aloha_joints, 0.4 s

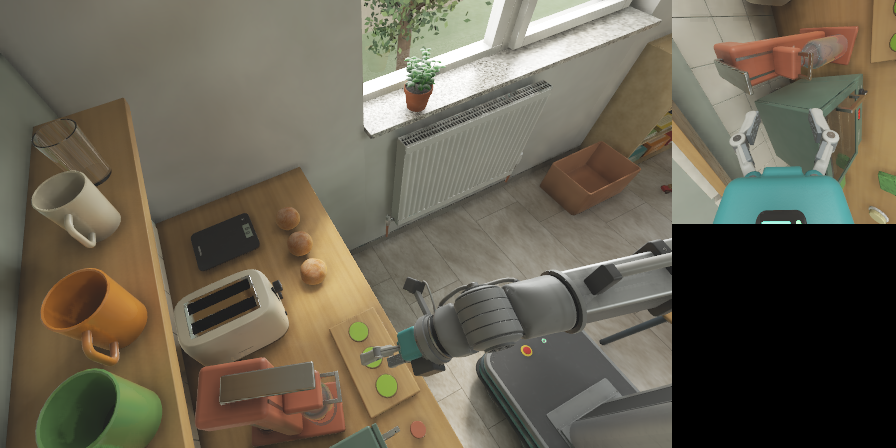R joints -76 86 110 -4 -44 -84, 254 791 1328, 21 69 -69, -22 -66 -72, 54. Torso joints 963. Camera 140 868 1921, 54 -18 -82, -43 -90 -8
[-1.328, 0.086, 0.110, -0.062, -0.767, -1.474, 0.77, 0.963]

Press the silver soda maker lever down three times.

[-1.328, 0.082, 0.107, -0.054, -0.815, -1.479, 1.00, 0.963]
